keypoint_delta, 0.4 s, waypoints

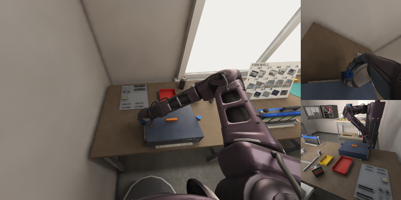R -43 565 328, 0 100 0, -87 0 50, 21, tips 10 22 105, 20 55 106, 5 55 106, -8 35 47, -18 35 43. Base. Head -12 48. Camera 667, 0 74 67, 100 0 0

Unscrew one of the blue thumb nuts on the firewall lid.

R502500500472501471526501529t501496500i500505500m500505500r500500500l500500500 B500500500
